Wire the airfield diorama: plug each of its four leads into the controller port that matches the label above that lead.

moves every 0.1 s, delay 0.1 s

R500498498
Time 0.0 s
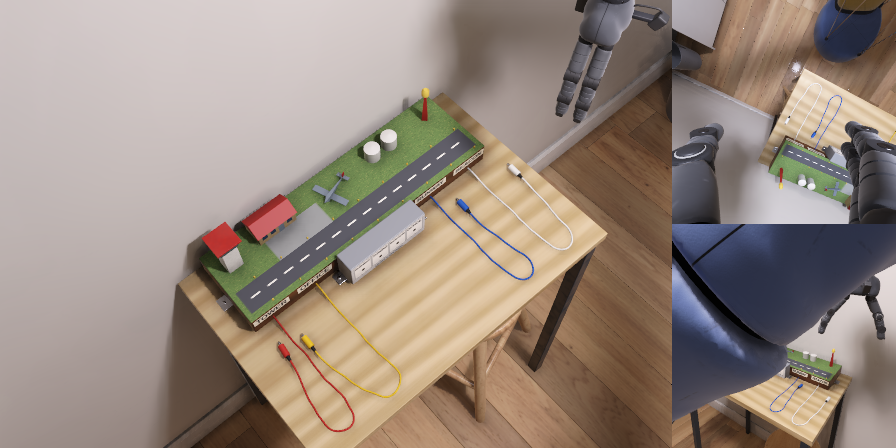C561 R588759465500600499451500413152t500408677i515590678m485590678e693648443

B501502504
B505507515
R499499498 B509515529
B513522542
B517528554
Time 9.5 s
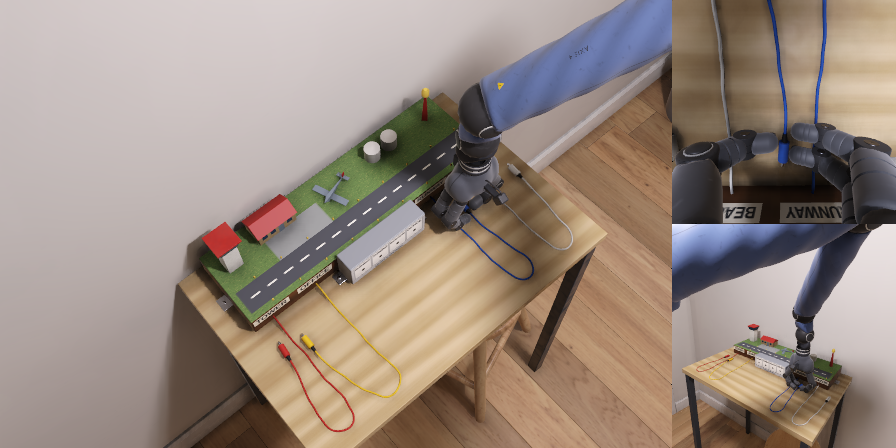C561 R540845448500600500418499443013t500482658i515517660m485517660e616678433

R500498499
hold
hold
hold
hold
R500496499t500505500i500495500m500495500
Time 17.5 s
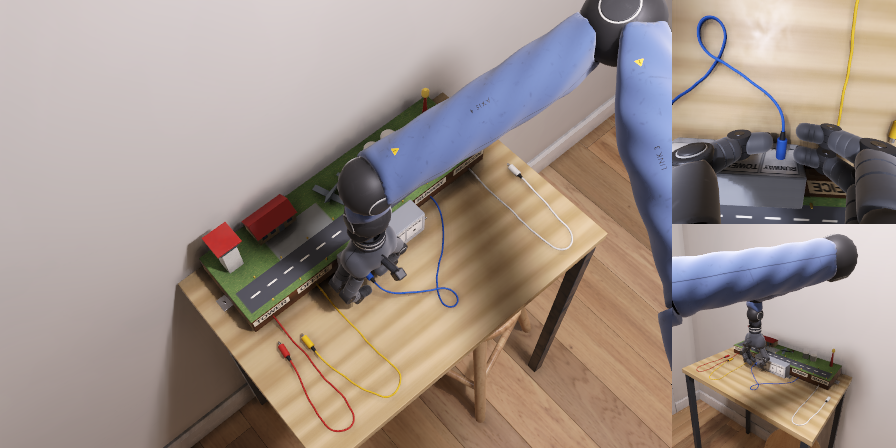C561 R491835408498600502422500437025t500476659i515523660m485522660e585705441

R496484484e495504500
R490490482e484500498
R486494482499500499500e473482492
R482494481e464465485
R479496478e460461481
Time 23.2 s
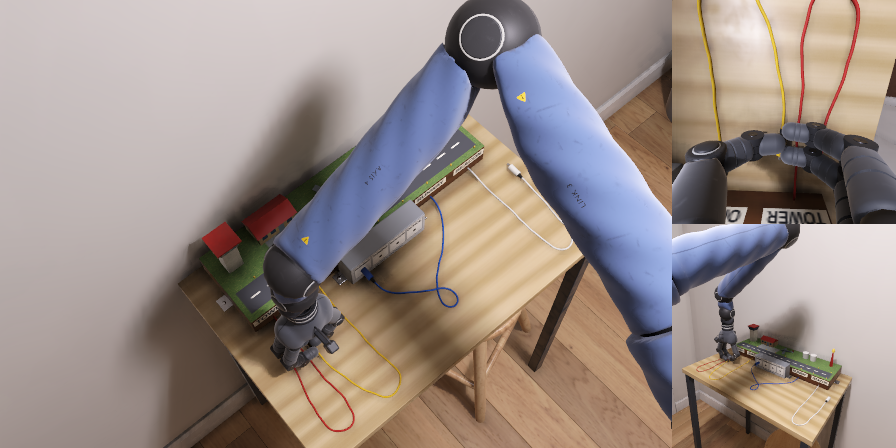C561 R462842378500600500421500439000t500490657i515507659m485507659e536685419

Rt500502499i500498499m500498499
Rt500499500i500501500m500502500
Rt500492502i500509501m500509501
Rt500486503i500511501m500511501
Rt500485504i500515502m500514502
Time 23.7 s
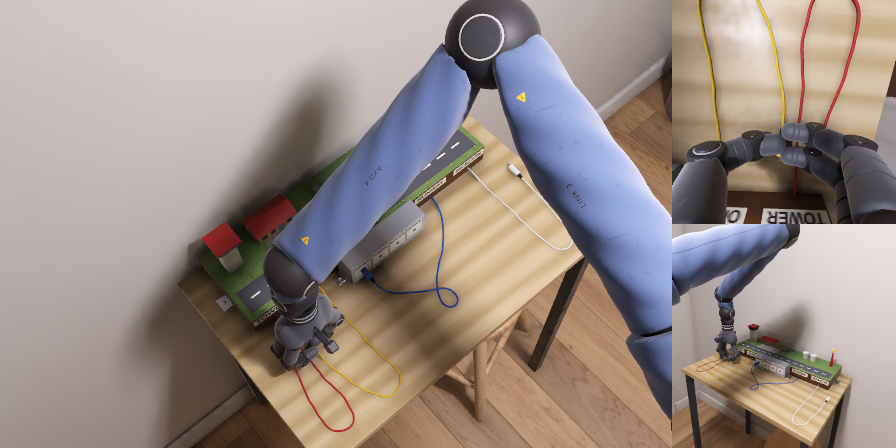C561 R462842378500600500421500439000t500488657i515510659m485510659e536685419

Rt500487503
Rt500491503
Rt500498500
Rt500502499
hold
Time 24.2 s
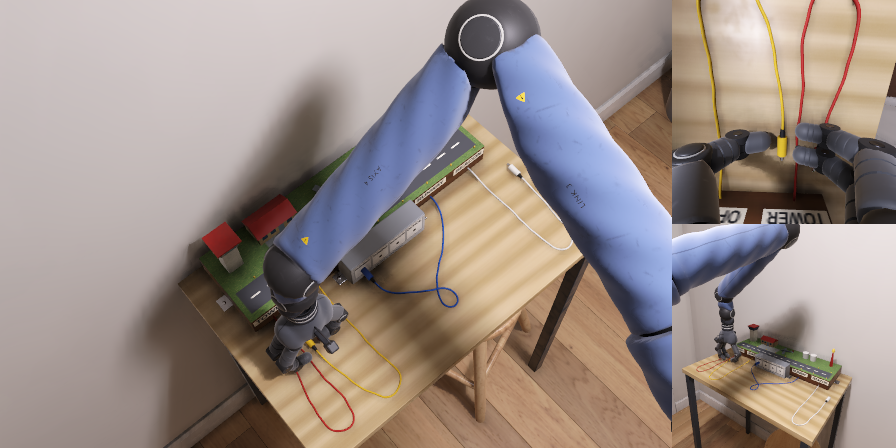C561 R462842378500600500421500439026t500473660i515522661m485522660e536685419

Rt500502499i500500499
R501494499
R501488499
R501486499
R501488499
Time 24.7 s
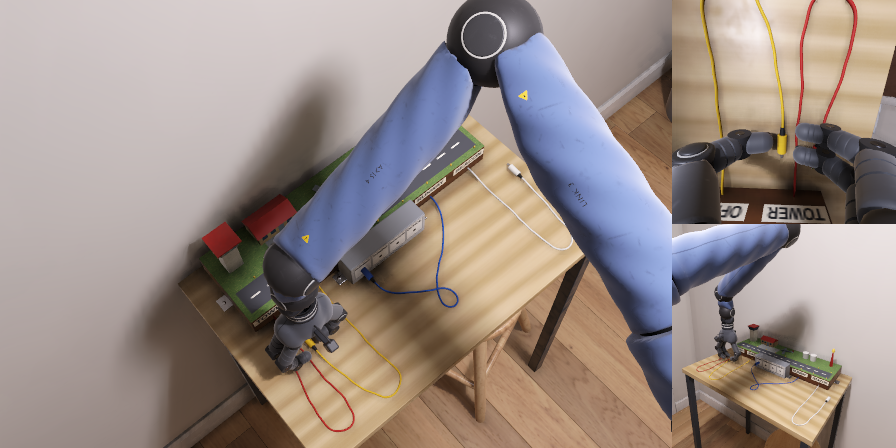C561 R462839379500600500421499439024t500476659i515522660m485522660e538684419

R500491499
hold
R501498499
hold
hold
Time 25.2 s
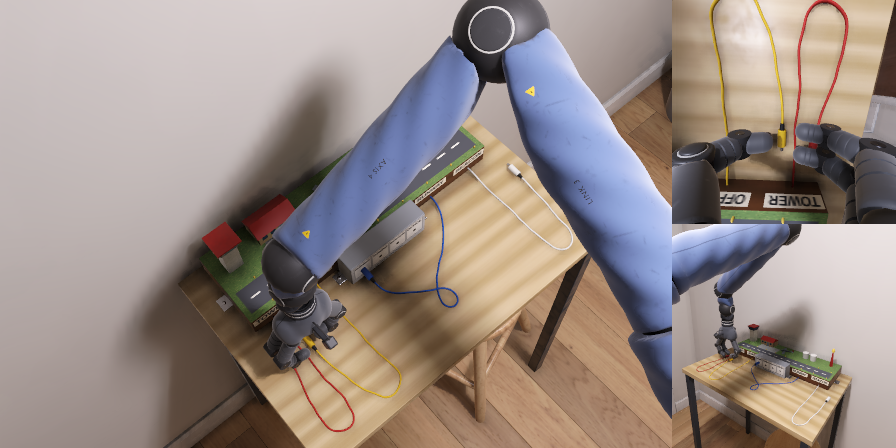C561 R462837378500600500421500439024t500476659i515522660m485522660e539683419

R501499499t500505500i500495500m500495500
R502501499
R502503499501499500500
R503504500t500501499i500499500m500498499
R503504499500498500500t500499500i500499500m500499500
R503504499t500500499m500498499
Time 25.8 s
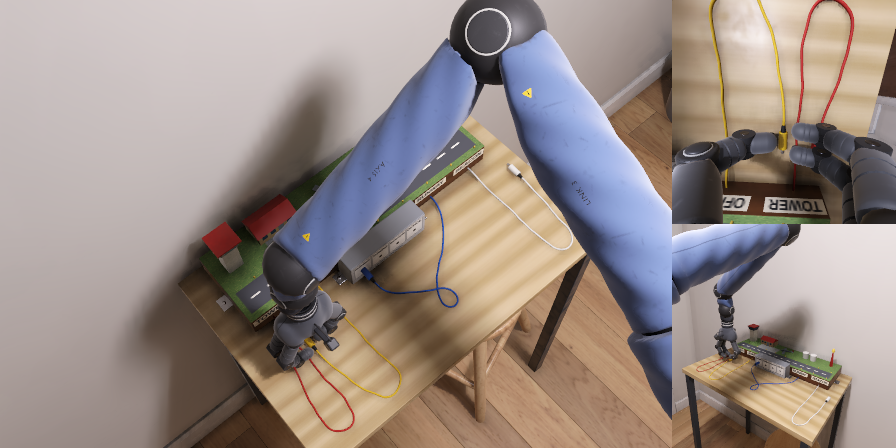C561 R462839379500600500422500438015t500480658i515518660m485517660e538684419

R502504499500499500500t500503499i500496499m500496499
R501504499t500501500i500499500m500499500
R501504499t500501501m500501501
R501504499m500502501
R501504499i500501501
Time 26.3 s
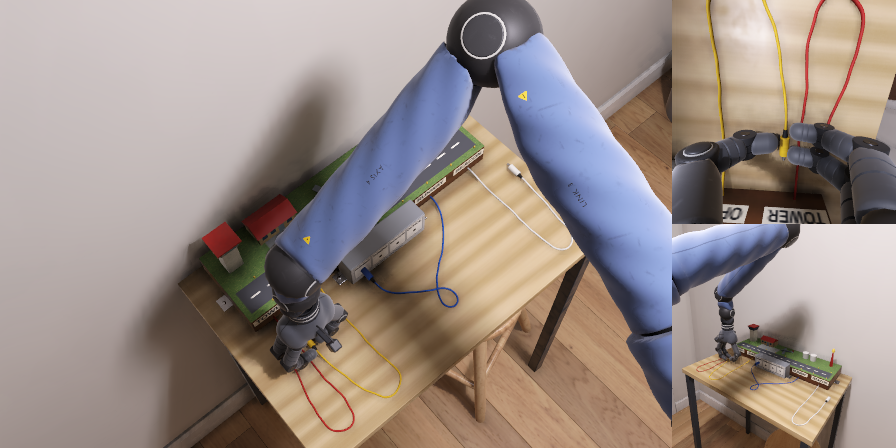C561 R463842379500600500423500437012t500481658i515516659m485516660e537685419

R501504499
R501504500
R500504500
R501498499
R501496499m500501500
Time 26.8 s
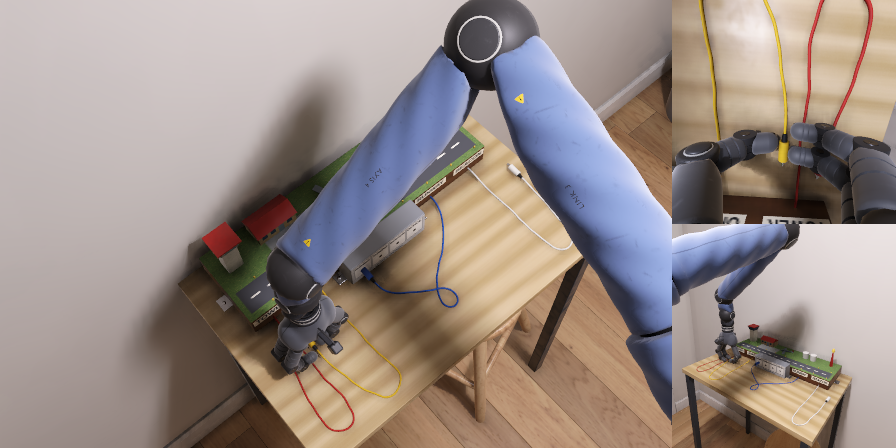C561 R463844379500600500423500437012t500482659i515516660m485516660e536686419

Ri500501500
hold
hold
hold
R500496500t500502500i500499500m500499500
